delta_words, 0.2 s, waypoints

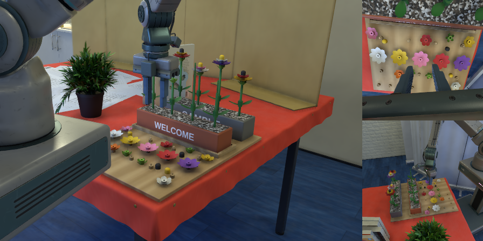R -56 287 926, 1 100 4, 88 1 -47, 35. Base. Camera 442, 1 34 94, 100 -4 0

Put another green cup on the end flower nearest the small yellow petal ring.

R left 12 down 43 near 37 tipnear 2 ccw 14 B500500500
